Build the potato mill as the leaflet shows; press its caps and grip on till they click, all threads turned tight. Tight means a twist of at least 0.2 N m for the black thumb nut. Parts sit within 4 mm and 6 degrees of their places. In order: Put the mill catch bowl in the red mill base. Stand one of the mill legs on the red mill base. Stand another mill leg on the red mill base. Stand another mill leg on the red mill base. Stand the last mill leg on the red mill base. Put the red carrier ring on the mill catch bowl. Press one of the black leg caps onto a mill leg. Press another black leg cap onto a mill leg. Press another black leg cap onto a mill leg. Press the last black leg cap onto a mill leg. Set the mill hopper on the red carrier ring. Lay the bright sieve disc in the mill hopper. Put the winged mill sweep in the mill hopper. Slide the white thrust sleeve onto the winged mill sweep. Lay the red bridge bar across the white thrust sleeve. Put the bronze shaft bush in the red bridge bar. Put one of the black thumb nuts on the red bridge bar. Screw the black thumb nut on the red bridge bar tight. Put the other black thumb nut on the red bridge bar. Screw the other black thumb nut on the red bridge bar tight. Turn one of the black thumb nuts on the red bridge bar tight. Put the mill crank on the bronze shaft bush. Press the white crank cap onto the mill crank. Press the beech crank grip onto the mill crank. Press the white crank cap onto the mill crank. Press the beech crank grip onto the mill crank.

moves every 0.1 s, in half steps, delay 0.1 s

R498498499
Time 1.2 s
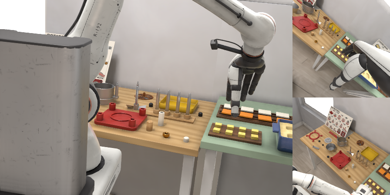C517 R580588542501600500515500599136t521485675i530648677m506649678r482650673l460647646e487488483

B503503500
B510511500
B520521500
B530530500
B536537499
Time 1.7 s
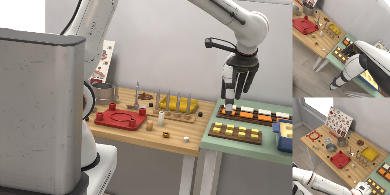C517 R575588548500600501515499599136t521484675i530648677m506649678r482650673l460647646e483487488

B540542499
B542543500
B540541500
R500500500 B535536500
B529530500
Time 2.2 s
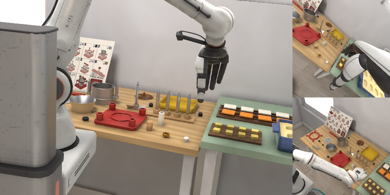C517 R556588573501600500515500599136t521484675i530648677m506649678r482650673l460647646e465487512

B520521500
B510510499
hold
hold
hold
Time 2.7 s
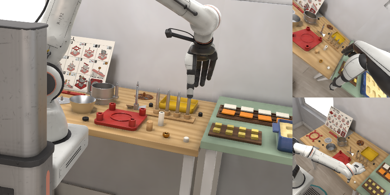C517 R550588581501600500515500599136t521484675i530648677m506649678r482650673l460647646e457487522

hold
hold
hold
Ri501500500m501500500r500482502l500495503
Ri503500500m502500500r500445491l503462510
Ri503500500m503500500r502414454l509421491
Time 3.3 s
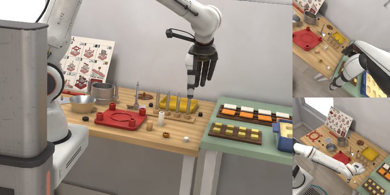C517 R550588581500600500515500599136t521485675i530648677m506649678r482645673l460646646e457488522

Rr504431429l510417449
Rr502470439l505452434
Ri501500500r501495472l500491455
Rl499503482
Rt500501500i500499501m500499500r501500494l501501493
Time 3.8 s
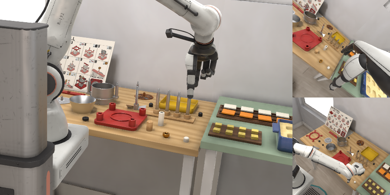C517 R550588581501600500515500599136t521484675i533648677m509649678r485557600l469554592e457487522

R481496510500494500500t500503501i500497501
R458492527500486500500t500502501i500498501m500498500r500500497
R434494546500478500500t500501500r500500499
R420504554500474500500i500503499r500500499
R411510558500470500500t500499500
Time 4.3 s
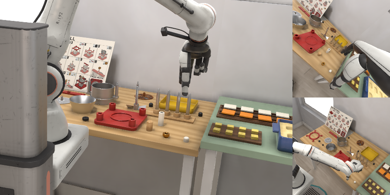C517 R542587586501600500506500600136t521487676i534646678m509647678r486557595l470555585e454487523

R407514561499470502500
R409516562501470503500
R409518562501470503500
R411518558502470501500
R407518561502470501500
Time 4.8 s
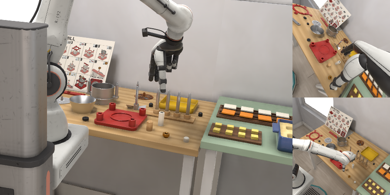C517 R518591603501600499478501598136t521486676i533647678m509647678r486557594l470555585e448486525

R407520561501470503500
R410520560503470504500
R412520561503470504500
R410520560503470504500
R413522559502472501500
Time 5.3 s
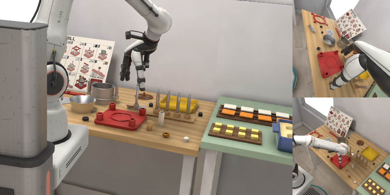C517 R494597619501600499451501587136t521486676i533647678m509647678r486557594l470555585e447486530

R410524560502470501500
R410522560504470502500
R410522560503472504500
R413524559503472504500
R415526559504470502500
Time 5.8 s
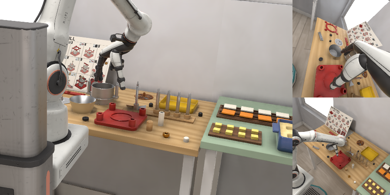C517 R469603636501600499429502570136t521486676i533647678m509647678r486557594l470555585e448489541

R415524559504470502500
R416524557501472503500
R425524550501476503500
R438524542504480502500
R454518530504484502500
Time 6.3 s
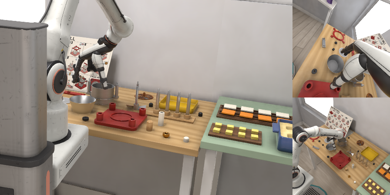C517 R447610651501600498413502549136t521486676i533647678m509647678r486557594l470555585e447495556

R471512520504490502500
R484506512504494502500
hold
hold
R501498498
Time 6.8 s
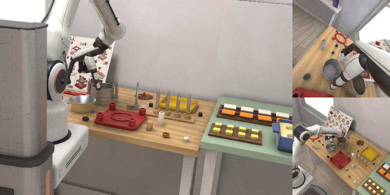C517 R439614656501600500408501540136t521486676i533647678m509647678r486557594l470555585e446498562

hold
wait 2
R500498496
hold
hold
R501498498
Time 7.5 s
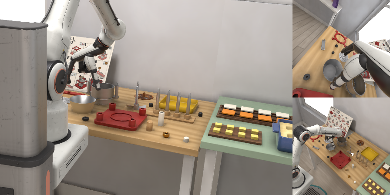C517 R439613656500600500408500540136t521486676i533647678m509647678r486557594l470555585e446498562

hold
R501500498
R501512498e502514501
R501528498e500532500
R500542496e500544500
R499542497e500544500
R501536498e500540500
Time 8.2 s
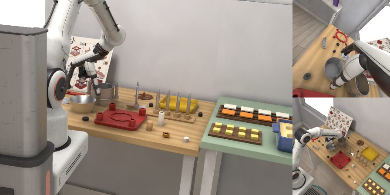C517 R439621656500600500408500540136t521486676i533647678m509647678r486557594l470555585e446504562

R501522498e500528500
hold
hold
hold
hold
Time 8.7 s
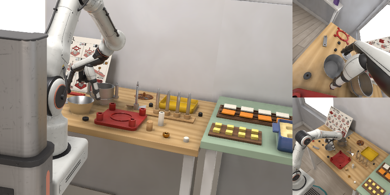C517 R439625656500600500408500540136t521486676i533647678m509647678r486557594l470555585e446509562

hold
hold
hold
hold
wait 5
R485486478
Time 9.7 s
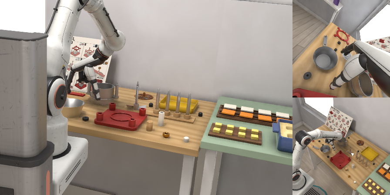C517 R439625656500600500408500540136t521486676i533647678m509647678r486557594l470555585e446509562

R471476457
R462484440
R462502440
R470512454
R481514469
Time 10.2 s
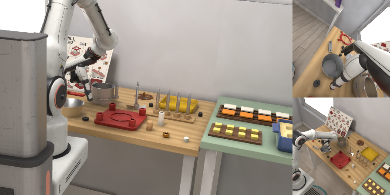C517 R431623644501600501408500540136t521486676i533647678m509647678r486557594l470555585e442503552

R491508484499500502500
hold
R501498498
hold
hold
hold
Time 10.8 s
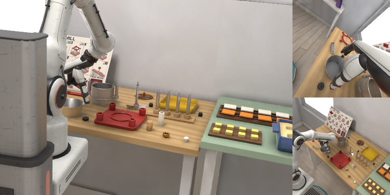C517 R429625641500600500409500540136t521486676i533647678m509647678r486557594l470555585e441503550

hold
R501506498
R501516498
R499522497
R499524497
R501522498
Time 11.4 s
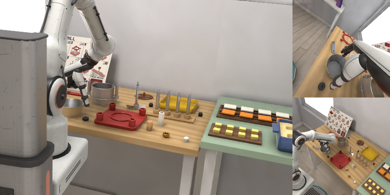C517 R429629641500600500409500540136t521486676i533647678m509647678r486557594l470555585e441503552

R501520498
R501516498
R501512498
R501506498
R499502497
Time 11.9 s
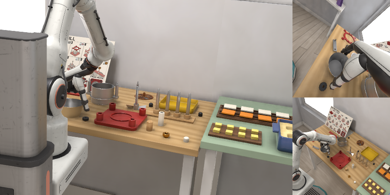C517 R430634641500600500408500540136t521486676i533647678m509647678r486557594l470555585e442505555

hold
hold
Rt500505501i500496501m500497500
Rt500507501i500494501m500495500
Rt500507500i500495500m500495500
Rt500505500i500497500m500495500
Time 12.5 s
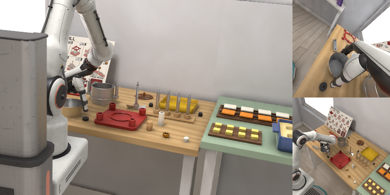C517 R429634641500600500408500540129t522492677i533642679m509643678r486557594l470555585e442505555

Rt500504500i500497500m500495500
Rt500505500i500496500m500495500
Rt500505500m500495500
Rt500505500i500497500m500495500
Rt500505500i500496500m500495500
